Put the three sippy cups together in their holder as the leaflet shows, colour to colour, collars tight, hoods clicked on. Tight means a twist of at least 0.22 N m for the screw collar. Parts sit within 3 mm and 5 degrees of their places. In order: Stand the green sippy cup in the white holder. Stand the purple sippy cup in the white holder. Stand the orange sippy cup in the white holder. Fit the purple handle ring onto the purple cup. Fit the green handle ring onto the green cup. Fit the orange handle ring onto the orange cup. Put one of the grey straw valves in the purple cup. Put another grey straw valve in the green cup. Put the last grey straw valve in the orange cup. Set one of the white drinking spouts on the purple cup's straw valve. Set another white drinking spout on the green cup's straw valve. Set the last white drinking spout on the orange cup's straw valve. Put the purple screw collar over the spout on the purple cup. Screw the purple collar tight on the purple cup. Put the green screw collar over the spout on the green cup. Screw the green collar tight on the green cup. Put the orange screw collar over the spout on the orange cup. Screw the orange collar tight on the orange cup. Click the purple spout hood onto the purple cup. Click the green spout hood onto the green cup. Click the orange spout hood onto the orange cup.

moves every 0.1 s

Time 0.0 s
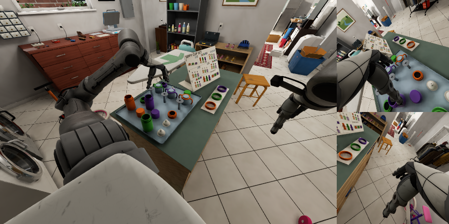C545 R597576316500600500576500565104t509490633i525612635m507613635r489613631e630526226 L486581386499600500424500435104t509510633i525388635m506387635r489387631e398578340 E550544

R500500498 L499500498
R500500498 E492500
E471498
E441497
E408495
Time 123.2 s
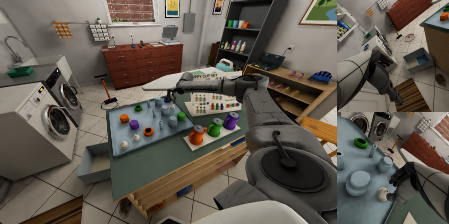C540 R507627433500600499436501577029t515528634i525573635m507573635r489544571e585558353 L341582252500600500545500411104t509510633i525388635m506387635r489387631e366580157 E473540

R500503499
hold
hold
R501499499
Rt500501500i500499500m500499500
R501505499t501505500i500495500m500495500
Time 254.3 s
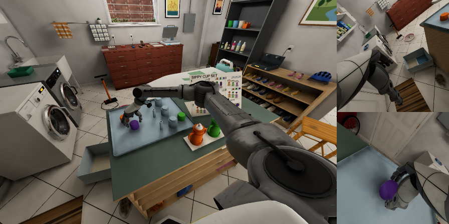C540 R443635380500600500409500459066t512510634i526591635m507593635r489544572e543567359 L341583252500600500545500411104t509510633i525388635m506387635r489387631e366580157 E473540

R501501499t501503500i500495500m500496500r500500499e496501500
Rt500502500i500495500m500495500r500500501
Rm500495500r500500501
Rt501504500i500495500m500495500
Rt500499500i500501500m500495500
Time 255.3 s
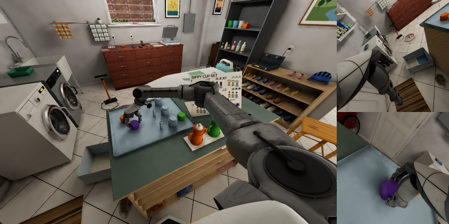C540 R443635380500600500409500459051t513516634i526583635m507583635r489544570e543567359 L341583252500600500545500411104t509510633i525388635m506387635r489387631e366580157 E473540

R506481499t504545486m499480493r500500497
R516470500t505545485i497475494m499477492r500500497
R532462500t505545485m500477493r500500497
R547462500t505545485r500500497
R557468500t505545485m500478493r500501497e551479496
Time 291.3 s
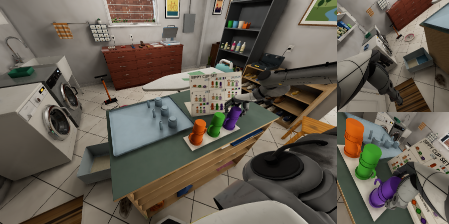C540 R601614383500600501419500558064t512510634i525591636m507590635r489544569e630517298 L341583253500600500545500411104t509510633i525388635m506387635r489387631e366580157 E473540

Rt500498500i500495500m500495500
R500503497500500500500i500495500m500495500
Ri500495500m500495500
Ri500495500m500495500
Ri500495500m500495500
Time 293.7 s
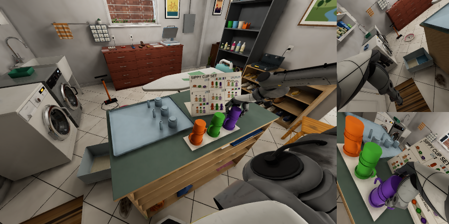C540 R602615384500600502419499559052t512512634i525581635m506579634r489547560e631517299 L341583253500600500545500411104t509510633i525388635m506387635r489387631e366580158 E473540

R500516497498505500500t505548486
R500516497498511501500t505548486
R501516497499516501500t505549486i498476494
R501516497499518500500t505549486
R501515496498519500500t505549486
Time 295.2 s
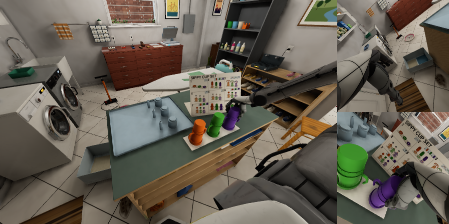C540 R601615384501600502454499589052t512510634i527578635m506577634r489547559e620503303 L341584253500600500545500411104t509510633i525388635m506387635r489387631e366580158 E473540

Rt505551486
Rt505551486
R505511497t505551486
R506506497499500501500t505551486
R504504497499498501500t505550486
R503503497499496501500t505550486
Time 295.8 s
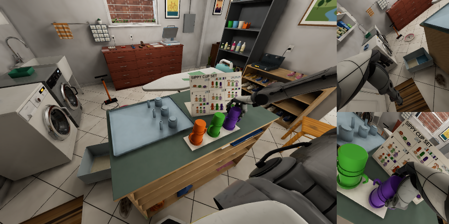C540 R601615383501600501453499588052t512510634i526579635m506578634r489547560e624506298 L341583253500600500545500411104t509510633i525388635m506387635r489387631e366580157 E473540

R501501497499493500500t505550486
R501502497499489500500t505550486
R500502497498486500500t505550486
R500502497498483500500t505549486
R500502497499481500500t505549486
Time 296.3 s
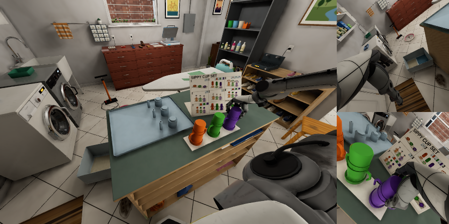C540 R602615383500600501435499576052t512511634i526580635m506578634r489547560e631514295 L341583253500600500545500411104t509510633i525388635m506387635r489387631e366580157 E473540

R500502497499483500500t505549486
R500502497499486500500t505549486
Rt505549486
R501502497499497499500t505549486
Rt505549486
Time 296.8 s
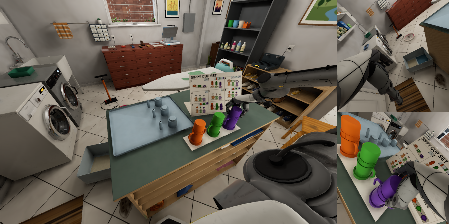C540 R601615383499600501422499562052t512511634i526580635m506578634r489547560e631518296 L341583253500600500545500411104t509510633i525388635m506387635r489387631e366580157 E473540

Rt505549486
R501499499500500500500t505549486
Rt505549486
R501500499t505549486
Rt505549487
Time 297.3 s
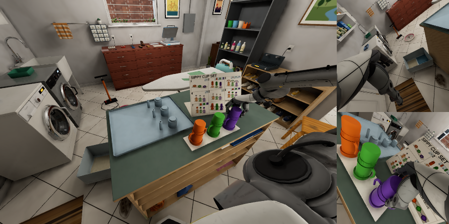C540 R601615383499600501422499562052t512511634i527580635m506578634r489547560e631518296 L341583253500600500545500411104t509510633i525388635m506387635r489387631e365580157 E473540

Rt505549487
Rt502533494i498484496m500485495
Rt500508499i499496499m500496499
Rt500499500i500501500m500501500
hold
Ri500501500m500501500
Rt500501500i500501500
Rt500498499i500504500m500503500
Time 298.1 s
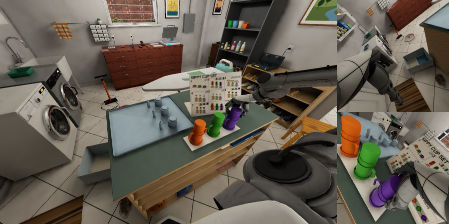C540 R601615383500600501421499562057t512508634i527582635m506581635r489547560e631518296 L341583253500600500545500411104t509510633i525388635m506387635r489387631e365580157 E473540

Ri500508500m500509500r500498504
Rt499496500i499510500m500514500r500498505
Rt499496500i499511500m501513500r500497510
Rt499497501i499508500m501509500r500499508
Rt500499500r500500509
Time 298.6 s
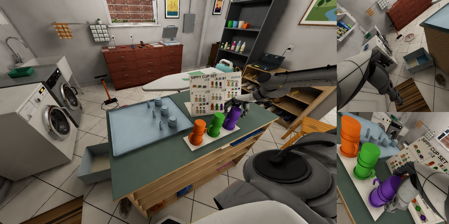C540 R601614383500600501422499562077t511503633i526596635m507597635r489543567e631518297 L341583253500600500545500411104t509510633i525388635m506387635r489387631e365580157 E473540

Ri500502500r500500508
Rt500501500r500500509
Rr500500509
Rr500501508
hold
hold
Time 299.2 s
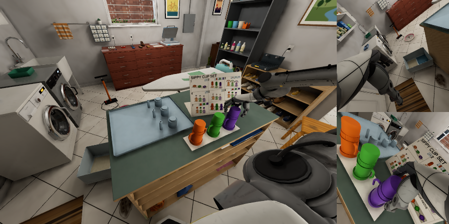C540 R602613383500600502422499562077t511504634i526597635m507597635r489542573e631517296 L341583253500600500545500411104t509510633i525388635m506387635r489387631e365580158 E473540

R499495498498499500500r500502505
R500482497t500497500i500504500m500504500
R500464498t499495500i500506500m500506500
R500450497r500499496
R498446494499500500500r500499494
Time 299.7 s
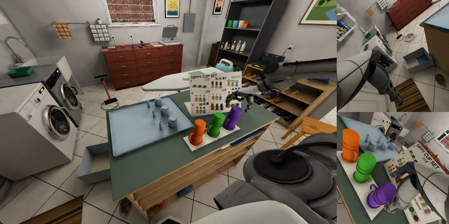C540 R601600382500600501421500561087t510500634i526603635m507603635r489544577e631513290 L341583253500600499545500411104t509510633i525388635m506387635r489387631e365580157 E473540

R496449491
R494464488498500501500
R493480486498500501500
R496491491498500500500
R499497496
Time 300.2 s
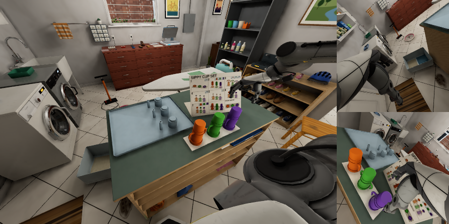C540 R598583377500600498421501562088t510499634i526603635m507603635r489543572e631508282 L341583253500600500545500411104t509510633i525388635m506387635r489387631e365580157 E473540

hold
hold
hold
R503494503501500500500t500503500i500498500m500498500
R506493508t500502500i500499500m500499500
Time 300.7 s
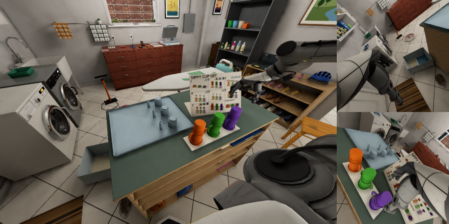C540 R599582378500600498421501562088t510499634i526603635m507603635r489543572e631508283 L341583253500600500545500411104t509510633i525388635m506387635r489387631e365580157 E473540

R508509510502500501500t500512501i500494501m500494501r500500499
R508528510t500502500i500498500m500498500r499500500
R505534507501500500500t500506500i500497500m500497500r500500499
R502530502t500497500r500500501
R500521499
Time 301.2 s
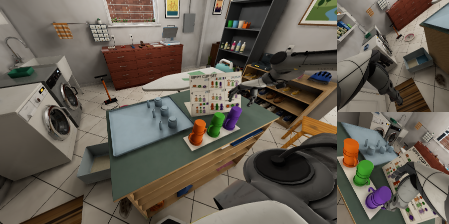C540 R601593382499600500421500562077t511506634i526599636m507599635r489543571e631512289 L341583253500600499545500411104t509510633i525388635m506387635r489387631e365580157 E473540

R500512498
R500506498
R500503498
R501501499r500500499
hold
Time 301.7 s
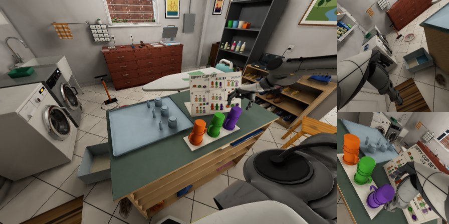C540 R602599382500600500421500562079t511503634i526598635m507598635r489543572e631513290 L341583253500600500545500411104t509510633i525388635m506387635r489387631e365580157 E473540

hold
hold
R500508499t500502500i500497500m500496500
R501517499t501503500i500495500m500495500
R501520499m500495500
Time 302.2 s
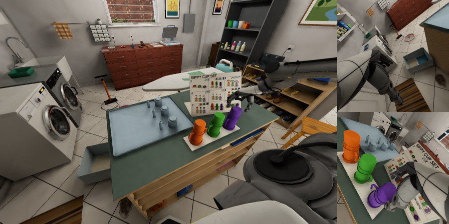C540 R602603382500600500421500562073t511505634i526595635m507595635r489543571e632514291 L341583253500600500545500411104t509510633i525388635m506387635r489387631e365580157 E473540

R501516499t501503500i500495500m500496500
R500509499t501503500i500497500
Rt501503500
Rt500499500
Rt500505500i500497500m500497500
Rt500501500i500499500m500499500
Rt501504500i500496500m500496500
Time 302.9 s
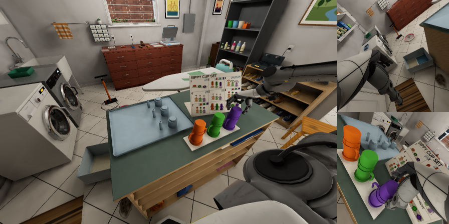C540 R602607382500600500421500562063t512510634i526589635m507590635r489543571e631515293 L341583253500600500545500411104t509510633i525388635m506387635r489387631e365580157 E473540

Rt501504500i500495500m500495500
hold
Rt501504500i500495500m500495500
Rt501504500i500495500m500495500
Rt500499500i500495500m500495500
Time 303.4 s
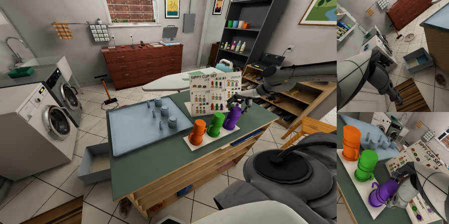C540 R602607382500600500421500562054t512514634i526583636m507584635r489543571e631515293 L341583253500600500545500411104t509510633i525388635m506387635r489387631e365580157 E473540

Rt500503500i500499500m500499500
Rt501513499i499496499m500496499r500500498
Rt502522497i499493499m500493498r500500497
Rt502523496i499490498m500490497r500500497
Rt502523496i499488498m499488497r500500497
Rt501523496i499487498r500500497
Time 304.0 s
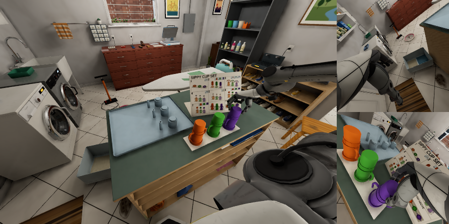C540 R602607382500600500421500562051t513516634i526582635m507583635r489543568e631515293 L341583253500600500545500411104t509510633i525388635m506387635r489387631e365580157 E473540

Rt501523496r500500497
Rt501523496m500488497r500501497
Rt501523496r500501497
Rt501523496r500501497
Rt501523496r500501497
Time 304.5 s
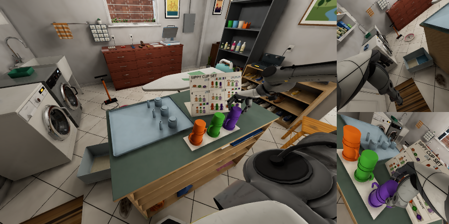C540 R602607382500600500421500562051t513516634i526582635m507583635r489544563e631515293 L341583253500600500545500411104t509510633i525388635m506387635r489387631e365580157 E473540

Rt501523496
Rt501523496r500501499
R500499499500501500500t501523496r500502499
R501499499500507500500t501523496
R501499499501512499500t501517498i499491499m500491498r500501500
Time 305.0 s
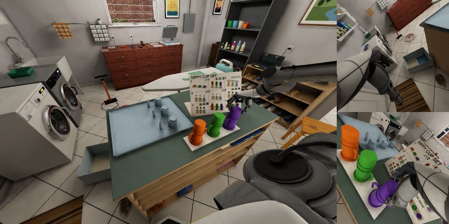C540 R602607382500600500423500563051t513516634i526582635m507583635r489546560e631515292 L341583253500600499545500411104t509510633i525388635m506387635r489387631e365580157 E473540

R499499499501509500500t500506500i500497500m500497500r500499500
R499499498t500499500i500501500m500501500r500499501
R501499499500500500500
R501499499i500501500m500501500
Rt500499500i500501500m500501500
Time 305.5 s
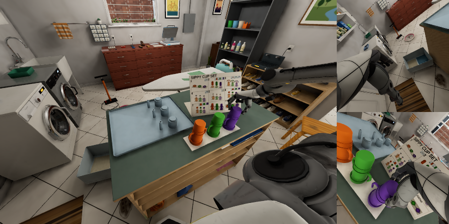C540 R602607382500600500429500571055t512514634i526584636m507585636r489546561e631513291 L341583253500600499545500411104t509510633i525388635m506387635r489387631e365580157 E473540

Rt500498500i500503500m500503500
Rt499494500i499509500m500507500r500499503
Rt499494500i499509500m500508500r500499505
Rt499497500m500505500r500498507
R500498499r500499506
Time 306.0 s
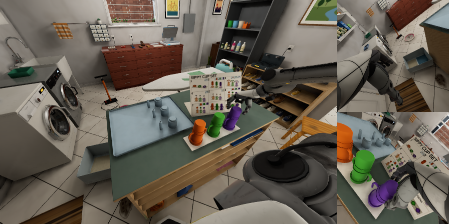C540 R602607382500600500429500571069t512508634i526593636m507593636r489544567e631513291 L341583253500600500545500411104t509510633i525388635m506387635r489387631e365580157 E473540

R500490499r500499505
R500479499t500499500i500502500m500502500
R500466499t499495500i500505500m500506500
R500457498t499492500i500508500m500509500r500500501
R499454493t499491500i500508500m500509500
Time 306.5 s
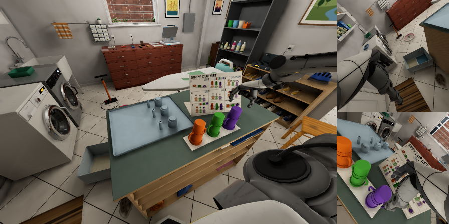C540 R602594382500600501429500571078t511504634i526598636m507598636r489544571e631510286 L341583253500600499545500411104t509510633i525388635m506387635r489387631e365580157 E473540

R498457488
R497470485
R496483484
R498493490
R500498496499499500500
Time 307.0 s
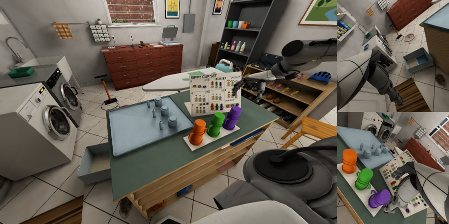C540 R600580376500600501429500571089t510498634i526603636m507604636r489544571e630505277 L341583253500600500545500411104t509510633i525388635m506387635r489387631e365580157 E473540

hold
hold
hold
hold
hold
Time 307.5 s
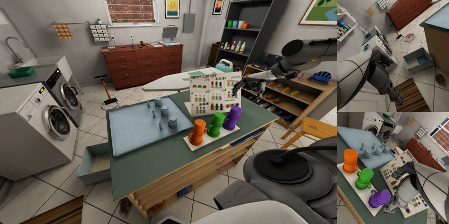C540 R600580375500600500429500570089t510498634i526603636m507604636r489544571e630505277 L341583253500600500545500411104t509510633i525388635m506387635r489387631e365580157 E473540

hold
hold
hold
hold
hold
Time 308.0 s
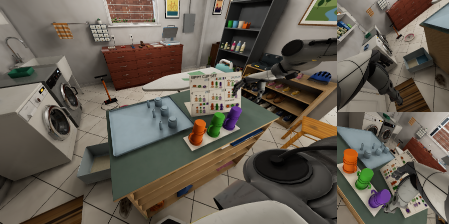C540 R600580375500600500429500570089t510498634i526603636m507604636r489544571e630505277 L341583253500600500545500411104t509510633i525388635m506387635r489387631e365580157 E473540

hold
hold
hold
hold
hold
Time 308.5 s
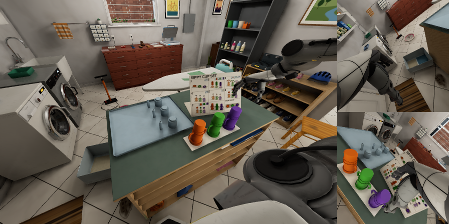C540 R600580375500600500429500570089t510498634i526603636m507604636r489544571e630505277 L341583253500600500545500411104t509510633i525388635m506387635r489387631e365580157 E473540

done
